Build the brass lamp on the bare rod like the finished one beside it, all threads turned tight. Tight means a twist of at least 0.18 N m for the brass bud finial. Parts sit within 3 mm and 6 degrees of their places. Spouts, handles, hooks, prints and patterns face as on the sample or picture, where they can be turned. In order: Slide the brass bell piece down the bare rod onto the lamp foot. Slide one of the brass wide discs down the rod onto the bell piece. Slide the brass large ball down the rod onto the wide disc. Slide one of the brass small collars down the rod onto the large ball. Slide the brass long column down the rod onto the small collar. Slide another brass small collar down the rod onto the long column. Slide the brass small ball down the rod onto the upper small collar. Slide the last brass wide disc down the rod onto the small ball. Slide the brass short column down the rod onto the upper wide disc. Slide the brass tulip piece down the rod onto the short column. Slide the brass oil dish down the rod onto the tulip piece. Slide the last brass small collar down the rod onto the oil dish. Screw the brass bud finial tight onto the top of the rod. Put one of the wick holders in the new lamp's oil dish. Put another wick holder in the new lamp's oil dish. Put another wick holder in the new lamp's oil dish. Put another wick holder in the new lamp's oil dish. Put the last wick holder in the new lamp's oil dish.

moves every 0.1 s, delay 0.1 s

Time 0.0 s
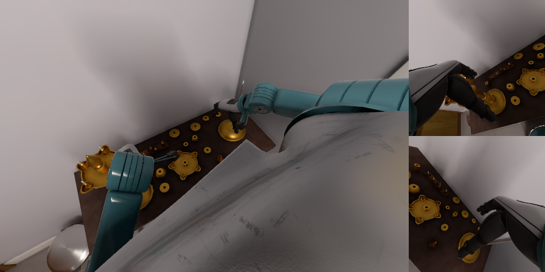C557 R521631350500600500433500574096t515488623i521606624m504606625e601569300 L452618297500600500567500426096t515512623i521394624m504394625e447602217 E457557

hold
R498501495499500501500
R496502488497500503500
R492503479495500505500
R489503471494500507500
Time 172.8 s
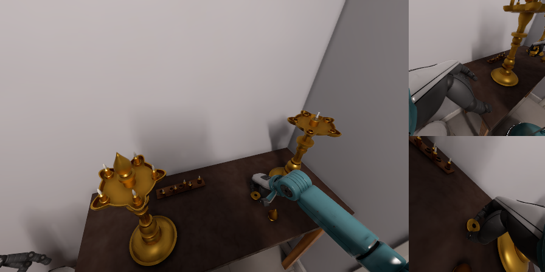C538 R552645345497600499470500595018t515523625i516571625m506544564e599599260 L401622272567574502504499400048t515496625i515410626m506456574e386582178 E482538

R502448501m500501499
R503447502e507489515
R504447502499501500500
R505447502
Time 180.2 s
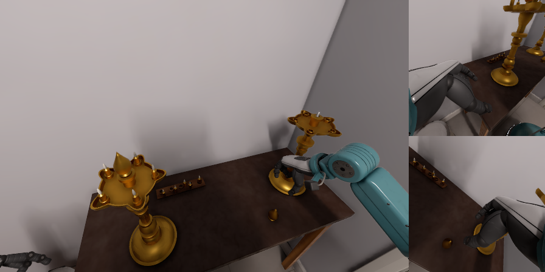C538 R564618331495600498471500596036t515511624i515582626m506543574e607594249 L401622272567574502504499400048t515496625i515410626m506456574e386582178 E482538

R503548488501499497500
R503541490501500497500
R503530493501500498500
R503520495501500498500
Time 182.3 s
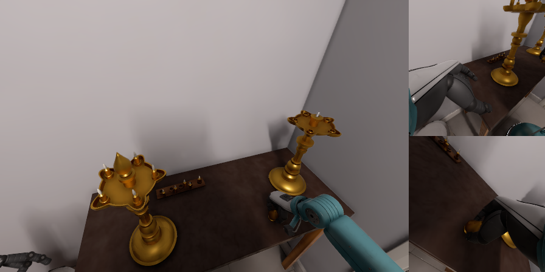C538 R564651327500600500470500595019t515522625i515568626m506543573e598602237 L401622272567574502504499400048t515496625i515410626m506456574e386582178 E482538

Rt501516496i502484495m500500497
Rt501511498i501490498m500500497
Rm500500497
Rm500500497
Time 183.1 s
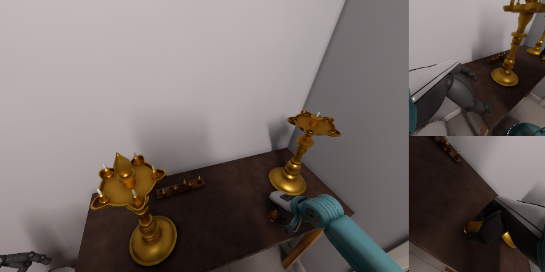C538 R564651326500600500470500595018t515522624i515567625m507544566e599602237 L401622272567574502504499400048t515496625i515410626m506456574e386582178 E482538

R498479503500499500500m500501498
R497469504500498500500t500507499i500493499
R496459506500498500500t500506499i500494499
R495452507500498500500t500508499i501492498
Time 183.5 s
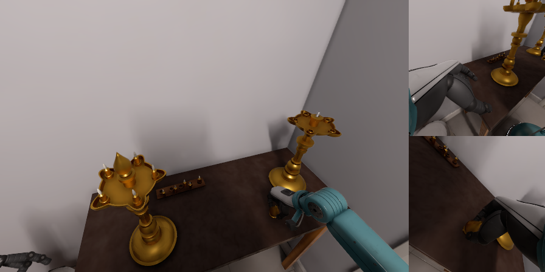C538 R563641328500600500468500595018t515522624i515567625m507544563e602600241 L401622272567574502504499400048t515496625i515410626m506456574e386582178 E482538

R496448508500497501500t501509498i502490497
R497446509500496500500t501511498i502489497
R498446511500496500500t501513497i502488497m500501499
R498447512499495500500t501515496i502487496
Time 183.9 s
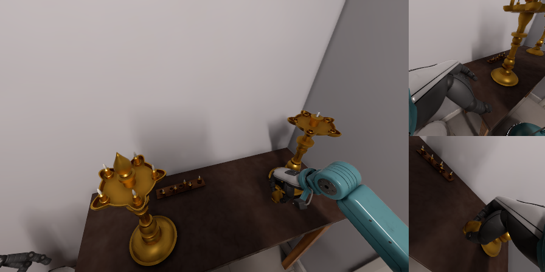C538 R561619331500600500464500593018t515522624i516566625m507544563e607594253 L401622272567574502504499400048t515496625i515410626m506456574e386582178 E482538

R499447513499495500500i502486496
R501447513500494500500
R503447514500494500500
R505448516500493501500e504473535
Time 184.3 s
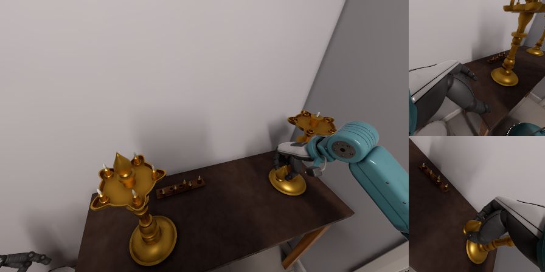C538 R561597337500600500457500590017t516523624i516566625m507545562e611584269 L401622272567574502504499400048t515496625i515410626m506456574e386582178 E482538

R506449518500493501500e502471534
R509450519500492500500e503468531
R511451520500491500500e501466529
R515452522500490500500e498467527
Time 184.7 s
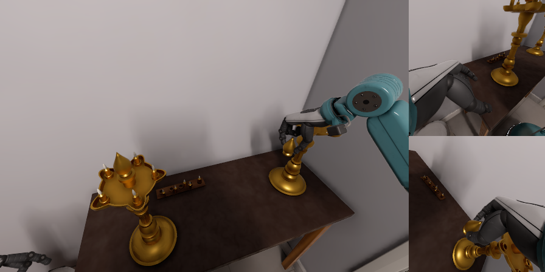C538 R565575344500600500447501585017t516523624i516566625m507545562e612571282 L401622272567574502504499400048t515496625i515410626m506456574e386582178 E482538

R518454524501489500500e500463523
R523459527501487500500e500462520
R529465529501487500500e494467520
R536476530501486500500e492470518
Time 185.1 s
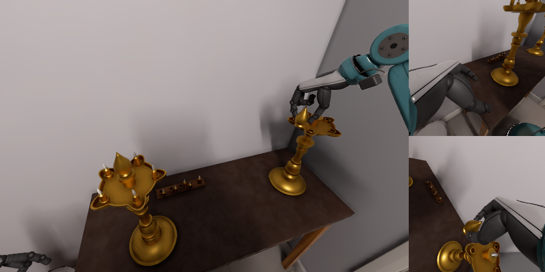C538 R574557355500600500433501574017t516523624i516566625m507545562e611555292 L401622272567574502504499400048t515496625i515410626m506456574e386582178 E482538

R539488530501486500500e489473518
R537501526500489500500e489481513
R530510520500492500500
R521512514501495499500
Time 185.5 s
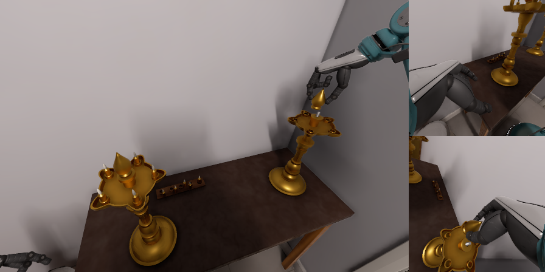C538 R589554366499600499420500561017t516523624i516566625m507545562e606547298 L401622272567574502504499400048t515496625i515410626m506456574e386582178 E482538

R513510508501497499500
R506505504
hold
R500500500
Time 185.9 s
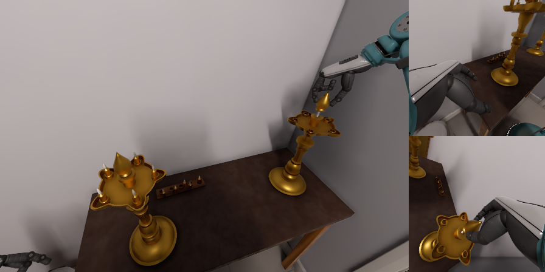C538 R594558369500600500418500557017t516523624i516566625m507545562e605546299 L401622272567574502504499400048t515496625i515410626m506456574e386582178 E482538

hold
hold
R500501501
R499503501
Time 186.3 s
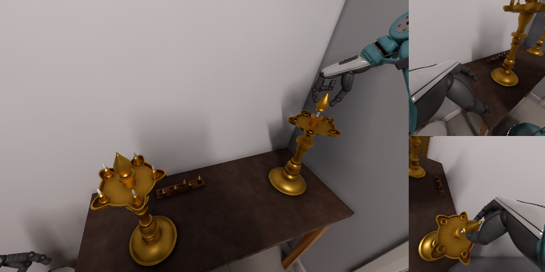C538 R594558369500600500418500558017t516523624i516566625m507545562e605546299 L401622272567574502504499400048t515496625i515410626m506456574e386582178 E482538

R499505501
R500505500
R500505500
R500505500
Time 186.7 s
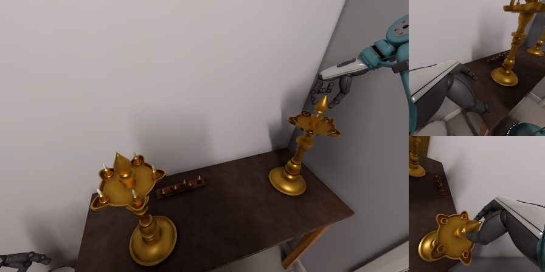C538 R594560369500600500418500557017t516523624i516566625m507545562e606547299 L401622272567574502504499400048t515496625i515410626m506456574e386582178 E482538

R500505500
R500506500
R500504500
R500502500
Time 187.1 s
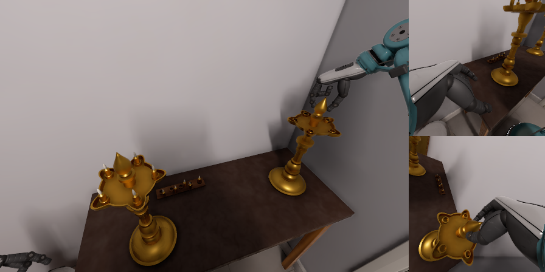C538 R594562370500600500418500557018t516522624i516566625m507545562e606548298 L401622272567574502504499400048t515496625i515410626m506456574e386582178 E482538

hold
R500500500
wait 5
R500500500500508500500
R500500500500518500500
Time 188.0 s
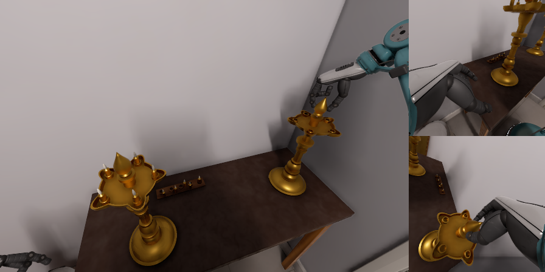C538 R594562369500600500419500558018t516522624i516566625m507545562e607549297 L401622272567574502504499400048t515496625i515410626m506456574e386582178 E482538

R500500500500533500500
R501500501500543500500
R500500500500531500500t502516497
hold
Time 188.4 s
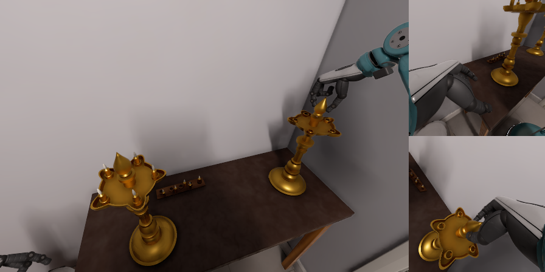C538 R594562370501600500455500589018t515523624i516566625m507545562e613552290 L401622272567574502504499400048t515496625i515410626m506456574e386582178 E482538

R500500501500502501500
hold
hold
R491503500t502512498i501491498
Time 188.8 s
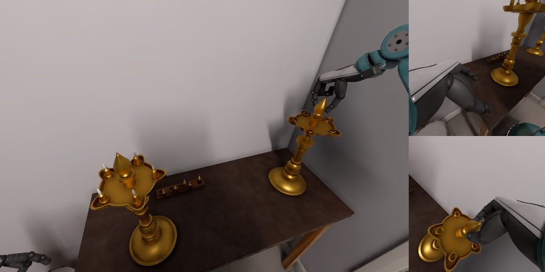C538 R594562370500600500460500591018t515522624i516566625m507545562e614553289 L401622272567574502504499400048t515496625i515410626m506456574e386582178 E482538

R483504501t501504499i500497499
R480504507t501500500i500501500
R482504515t502500500i500504501
R490504520t499500500i500505501
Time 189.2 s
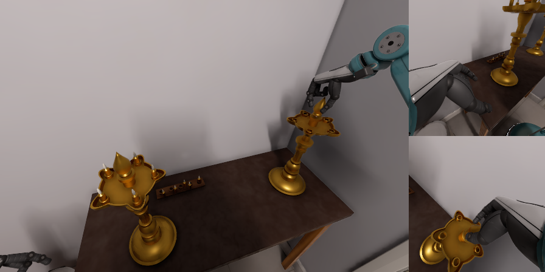C538 R589563371500600500460500591021t517519625i516564625m507545562e611554293 L401622272567574502504500400048t515496625i515410626m506456574e386582178 E482538

R498502520t498500499i500504500
R505501518t496496500i500508500m500499502
R511501516t494495500i499508500m500498506
R516501510t492493500i499507500m500498507
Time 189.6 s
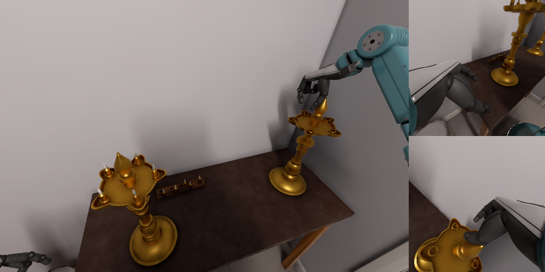C538 R588563379499600500460500591024t521519624i516572625m507545564e605552298 L401622272567574502504499400048t515496625i515410626m506456574e386582178 E482538

R520502503t490494500m500499507
R522502495t489493499m500500506
R519503489t491491499
R511502484t495489499
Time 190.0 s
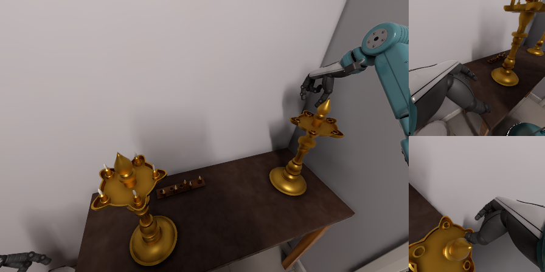C538 R594563379500600500460500592025t511520624i515577625m507543572e607551296 L401622272567574502504499400048t515496625i515410626m506456574e386582177 E482538

R502500482t500491500m500500501
R495500484t503497501
R491501488t505504501
R487501493t505507501
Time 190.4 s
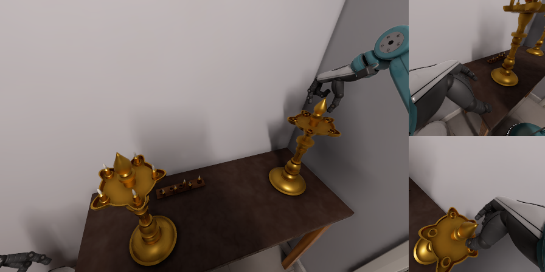C538 R594564373500600500460500591035t511510624i515577625m507543574e612553291 L401622272567574502504499400048t515496625i515410626m506456574e386582178 E482538

R484500498t504507500
R484500505t504507500
R486500511t503509500
R491500516t501510500
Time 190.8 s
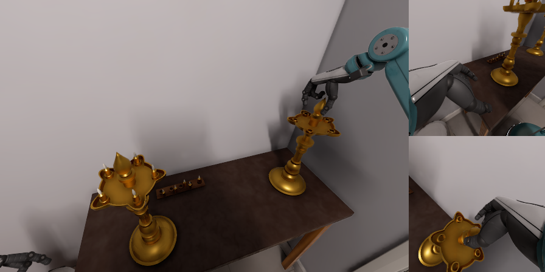C538 R588564373500600500459500591034t517510625i515577625m507543574e610554293 L401622272567574502504500400048t515496625i515410626m506456574e386582178 E482538

R498500518t499510499
R506500517t497507499
R511500514t495504499
R516500508t493501500
